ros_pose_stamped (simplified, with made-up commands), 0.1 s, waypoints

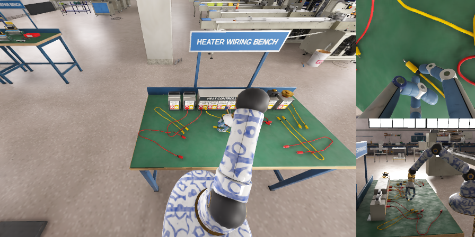R 545 -142 20, 16 44 -89, -30 -83 -47, 26, tips 0 28 102, 15 8 146, -15 9 147. Base. Head 0 49. Camera 18 151 712, 66 0 -75, 0 -100 0
pose: {position: {x: 0.5454, y: -0.1420, z: 0.0196}, orientation: {x: -0.956, y: 0.168, z: -0.041, w: 0.236}}
gripper: {position: 0.0256}
thumb: {thumb_x: 0.0000, thumb_y: 0.0283, thumb_z: 0.1024}
index: {index_x: 0.0149, index_y: 0.0083, index_z: 0.1464}
middle: {middle_x: -0.0147, middle_y: 0.0085, middle_z: 0.1468}
base: {forward: 0.0000, left: 0.0000, turn_left: 0.000}
head: {pan: 0.000, tilt: 0.851}

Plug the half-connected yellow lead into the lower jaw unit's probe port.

pose: {position: {x: 0.5450, y: -0.1411, z: 0.0114}, orientation: {x: -0.958, y: 0.164, z: -0.041, w: 0.232}}
gripper: {position: 0.0257}
thumb: {thumb_x: 0.0000, thumb_y: 0.0286, thumb_z: 0.1019}
index: {index_x: 0.0147, index_y: 0.0100, index_z: 0.1470}
middle: {middle_x: -0.0153, middle_y: 0.0097, middle_z: 0.1471}
base: {forward: -0.0001, left: 0.0007, turn_left: 0.000}
head: {pan: 0.010, tilt: 0.854}
